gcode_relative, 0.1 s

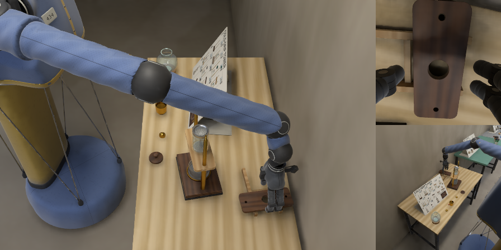R 1028 -299 68, -1 1 -100, 38 -93 -1, 92, tips 0 -58 177, 15 56 178, -15 57 178. Base. Camera 924 -1183 1421, -15 64 -75, 97 23 1

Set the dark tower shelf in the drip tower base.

G91 G1 X0.0 Y0.0 Z-9.5 A0.0 B0.0 C0.0 S92.2
